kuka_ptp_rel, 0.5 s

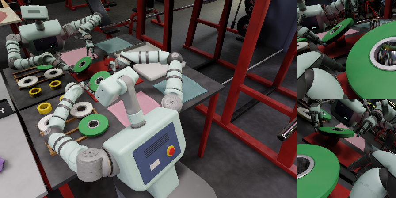R joints 130 82 -95 103 -126 64 -123, 681 -242 122, 22 19 -96, 96 -20 18, 56, tips 13 -8 104, 13 86 105, 5 37 62. L joints 97 31 -51 72 75 -54 73, 722 -89 46, 1 -64 -77, -97 18 -17, 56, tips 13 7 104, 13 -86 105, 5 -36 62. Torso joints 74. Base. Camera -336 383 840, 57 -53 -63, -69 -72 -1

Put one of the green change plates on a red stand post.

R: PTP_REL {A1 0.11, A2 -0.39, A3 0.08, A4 -0.03, A5 -0.19, A6 0.32, A7 0.25}
R: GRIP(56.3)
L: PTP_REL {A1 -0.31, A2 0.41, A3 0.21, A4 0.60, A5 -0.03, A6 0.17, A7 0.12}
L: GRIP(56.2)
